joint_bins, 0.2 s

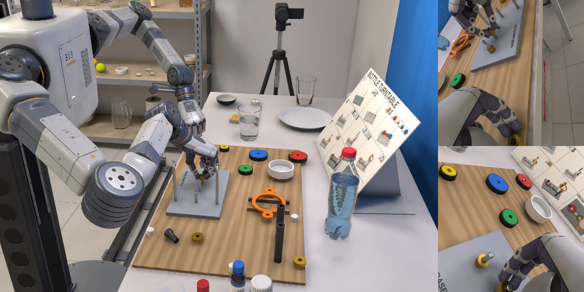R joints 60 27 -86 120 29 -77 63, 437 22 54, 0 -1 -100, 87 50 0, 9, tips 16 34 124, 24 58 125, 6 58 125, -10 43 56, -22 42 51. L joints 55 87 -90 129 80 -29 -23, 348 268 24, 0 0 -100, -50 86 0, 27, tips 15 -26 124, 24 -68 126, 6 -68 125, -10 -40 66, -21 -40 59. Torso joints 647. Camera 632 -1004 689, -13 88 -46, 99 14 0

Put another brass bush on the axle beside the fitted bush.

126 128 127 127 126 130 128 0 128 128 128 128 128 128 128 128 128 128 128 128 128 128 128 128 128 128 128 128 128 128 71 128 128 128 128 128 128 128 128 128 128 128 128 128 128 128 128
